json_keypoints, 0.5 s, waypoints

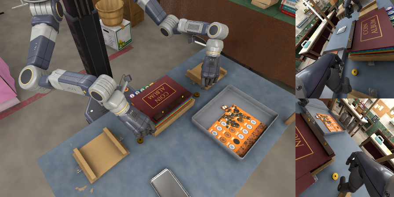R 642 -193 90, 0 0 -100, 92 39 0, 26, tips 16 18 106, 16 75 107, 6 43 74, -10 41 66, -21 40 59. L 643 185 80, 0 0 -100, -58 82 0, 23, tips 17 -20 106, 16 -74 107, 6 -43 74, -10 -40 66, -22 -39 60. Base. Camera 928 -392 727, -48 40 -79, 66 75 -2
{"right": {"points": [642.2, -193.1, 210.2, 621.3, -201.5, 90.1, 663.3, -183.7, 90.3], "thumb": [16.4, 18.4, 106.4], "index": [16.4, 74.7, 107.4], "middle": [6.2, 43.5, 74.5], "ring": [-10.1, 40.7, 65.6], "little": [-21.1, 39.5, 59.3]}, "left": {"points": [642.9, 184.5, 200.3, 630.1, 202.7, 80.3, 655.1, 167.2, 80.2], "thumb": [16.7, -20.0, 106.5], "index": [16.5, -73.6, 107.3], "middle": [6.4, -43.3, 74.2], "ring": [-9.8, -40.3, 66.3], "little": [-21.6, -39.4, 59.6]}, "base": [0.0, 0.0, 0.000]}

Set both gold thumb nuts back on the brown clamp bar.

{"right": {"points": [644.1, -203.4, 164.4, 631.5, -220.6, 44.5, 655.7, -185.9, 44.4], "thumb": [16.3, 19.9, 106.8], "index": [16.5, 73.7, 107.9], "middle": [6.0, 43.1, 73.9], "ring": [-10.2, 40.6, 64.9], "little": [-21.0, 39.8, 59.2]}, "left": {"points": [643.2, 170.8, 162.5, 630.5, 188.9, 42.6, 655.5, 153.5, 42.4], "thumb": [16.6, -19.8, 106.5], "index": [16.3, -73.6, 107.0], "middle": [6.4, -43.3, 74.7], "ring": [-9.8, -40.3, 66.8], "little": [-21.0, -39.7, 59.4]}}
